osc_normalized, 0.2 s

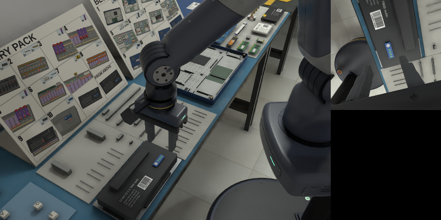R 460 77 114, 0 0 -100, 84 -55 0, 49. Camera 464 591 687, -2 -74 -68, -100 4 -1

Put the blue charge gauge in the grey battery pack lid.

[-0.041, 0.034, 0.137, 0.000, 0.000, 0.000, -0.09]
